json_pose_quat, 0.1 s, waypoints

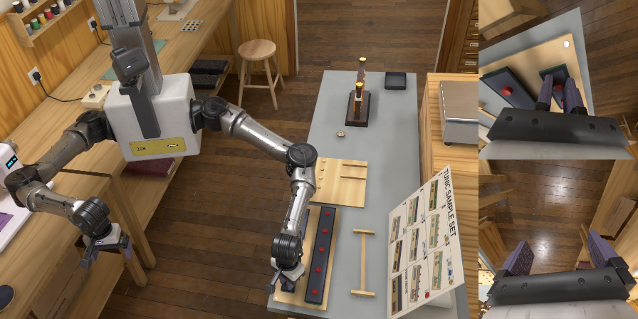R 576 -71 237, 0 0 -100, 0 -100 0, 94. L 587 440 33, 0 0 -100, -72 -70 0, 21. Base. Camera 1348 426 1243, -74 -8 -66, 1 99 -12
{"right": {"position": [0.576, -0.071, 0.237], "rotation": [0.000, 1.000, 0.000, 0.000], "gripper": 0.094}, "left": {"position": [0.587, 0.440, 0.033], "rotation": [0.001, 0.921, -0.390, 0.001], "gripper": 0.021}, "base": [0.000, 0.000, 0.000]}

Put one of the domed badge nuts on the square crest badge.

{"left": {"position": [0.587, 0.440, 0.039], "gripper": 0.025}}
